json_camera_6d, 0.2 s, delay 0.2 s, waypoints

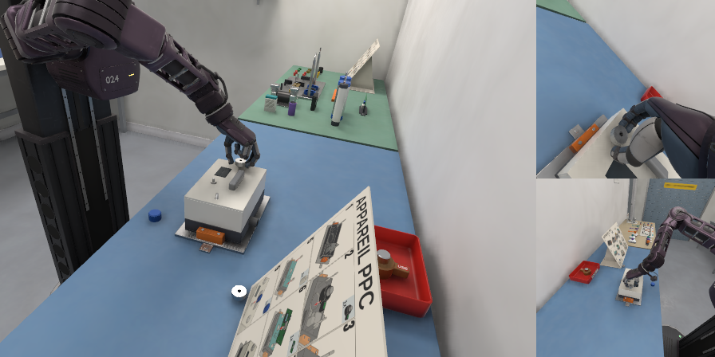R -68 -42 810, -11 86 50, 99 15 -3, 28, tips 12 18 104, 20 59 105, 5 59 105, -8 34 50, -18 34 45. Base. Camera 1358, 11 -86 -50
{"arm": {"position": [-0.068, -0.042, 0.810], "rotation": [0.102, -0.491, 0.865, 0.988, 0.150, -0.031], "gripper": 0.028, "thumb": [0.012, 0.018, 0.104], "index": [0.020, 0.059, 0.105], "middle": [0.005, 0.059, 0.105], "ring": [-0.008, 0.034, 0.050], "little": [-0.018, 0.034, 0.045]}, "base": [0.000, 0.000, 0.000]}

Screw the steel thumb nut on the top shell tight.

{"arm": {"position": [-0.056, -0.038, 0.806], "rotation": [0.091, -0.495, 0.864, 0.989, 0.145, -0.021], "gripper": 0.028, "thumb": [0.011, 0.018, 0.104], "index": [0.020, 0.058, 0.105], "middle": [0.005, 0.059, 0.105], "ring": [-0.008, 0.034, 0.053], "little": [-0.018, 0.034, 0.048]}, "base": [0.000, 0.000, 0.000]}
